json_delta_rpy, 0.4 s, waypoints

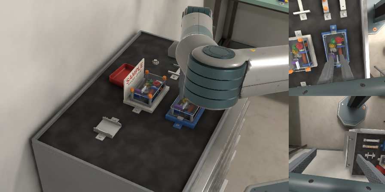R 471 -223 416, 0 0 -100, 0 100 0, 128. L 468 313 78, 0 0 -100, -100 -8 0, 20. Base. Camera 121 1153 858, 38 -65 -66, -85 -53 3

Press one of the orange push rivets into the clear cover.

{"right": {"position": {"x": 0.8, "y": -2.1, "z": -0.6}, "rotation": {"roll": 0.0, "pitch": -0.1, "yaw": 0.0}}, "left": {"position": {"x": 26.7, "y": -155.2, "z": -2.7}}}
